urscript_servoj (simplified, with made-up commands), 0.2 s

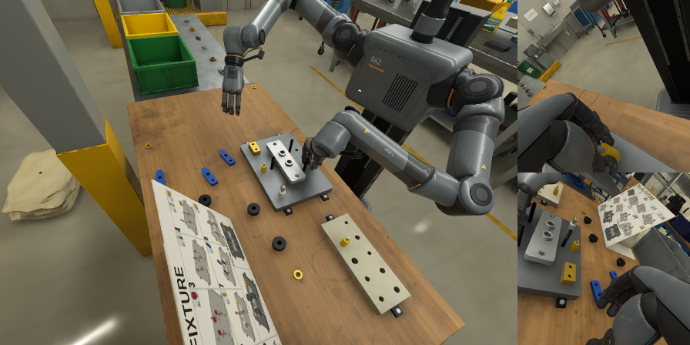R joints 43 109 -47 122 119 -43 -24, 502 -328 130, 0 0 -100, 71 71 0, 40, tips 17 19 124, 26 75 125, 6 75 124, -15 75 121. L joints 50 40 -48 114 100 -87 -58, 411 -6 52, 1 -1 -100, 68 73 0, 9, tips 16 -31 123, 25 -58 124, 6 -56 124, -13 -52 121. Torso joints 605. Base. Camera 928 263 626, -45 -46 -76, -77 63 7
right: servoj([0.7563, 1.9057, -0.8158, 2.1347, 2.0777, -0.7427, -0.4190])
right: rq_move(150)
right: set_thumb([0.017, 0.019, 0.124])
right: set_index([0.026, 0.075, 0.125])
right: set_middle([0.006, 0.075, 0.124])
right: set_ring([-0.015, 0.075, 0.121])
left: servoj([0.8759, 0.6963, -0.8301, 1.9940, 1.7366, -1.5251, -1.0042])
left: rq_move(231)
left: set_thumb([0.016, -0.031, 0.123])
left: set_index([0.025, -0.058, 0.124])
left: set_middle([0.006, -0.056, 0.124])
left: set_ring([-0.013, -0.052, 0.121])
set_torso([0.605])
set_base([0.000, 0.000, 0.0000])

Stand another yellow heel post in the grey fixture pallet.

right: rq_move(151)
right: set_thumb([0.017, 0.019, 0.123])
right: set_index([0.026, 0.074, 0.124])
left: servoj([0.8775, 0.6962, -0.8291, 1.9944, 1.7378, -1.5263, -1.0028])
left: rq_move(255)
left: set_thumb([0.016, -0.032, 0.123])
left: set_index([0.024, -0.057, 0.124])
left: set_middle([0.006, -0.055, 0.124])
set_base([0.000, 0.000, -0.0004])
